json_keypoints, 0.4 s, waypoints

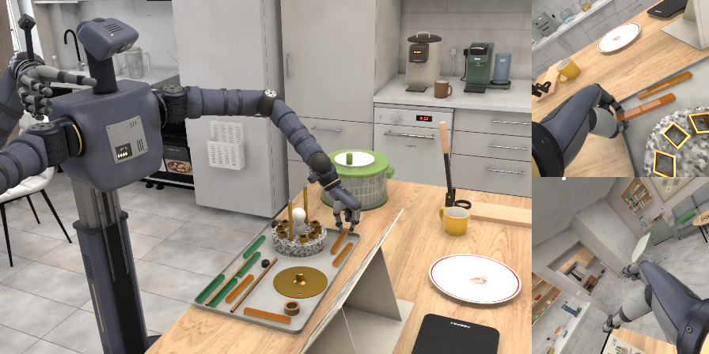R 518 -380 646, 95 29 -13, 30 -95 5, 96, tips 15 -12 123, 21 106 124, 4 106 125, -13 107 122, -28 104 102. L 627 388 31, 5 -21 -98, -97 -22 0, 3, tips 15 -34 124, 16 -60 126, 6 -44 71, -10 -40 63, -21 -39 57. Camera 1409 -892 866, -60 70 -40, 77 63 -6
{"right": {"points": [404.6, -415.4, 662.5, 500.8, -325.0, 643.8, 535.7, -435.5, 649.2], "thumb": [14.9, -12.0, 123.1], "index": [21.1, 105.6, 124.2], "middle": [3.9, 106.3, 125.3], "ring": [-12.5, 106.7, 121.6], "little": [-28.2, 104.4, 102.2]}, "left": {"points": [621.0, 412.7, 147.8, 615.6, 385.2, 30.6, 637.9, 390.3, 30.6], "thumb": [15.0, -34.1, 124.5], "index": [15.6, -60.0, 125.9], "middle": [6.3, -44.0, 70.7], "ring": [-9.6, -40.4, 62.6], "little": [-20.9, -39.2, 56.7]}}

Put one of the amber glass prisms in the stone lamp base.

{"right": {"points": [403.7, -415.5, 662.8, 499.9, -325.1, 644.2, 534.8, -435.6, 649.6]}, "left": {"points": [620.2, 416.3, 207.5, 616.8, 385.5, 91.2, 636.3, 389.9, 91.2], "thumb": [16.2, -39.5, 123.1], "index": [16.6, -53.9, 124.3], "middle": [6.3, -43.9, 68.2], "ring": [-9.6, -41.4, 60.1], "little": [-20.7, -40.2, 55.3]}}
